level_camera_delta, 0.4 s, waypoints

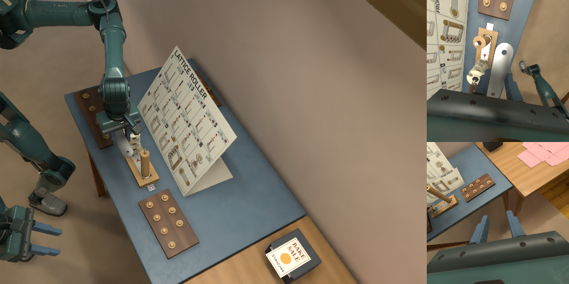R -259 914 328, 70 71 9, 13 0 -99, 39. L -152 936 662, 0 100 0, -86 0 -51, 31. Base. Camera 1131, 11 81 58, 99 -13 0

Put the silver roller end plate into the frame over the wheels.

R500500500501500499500 L513500508500499500469 B500500500
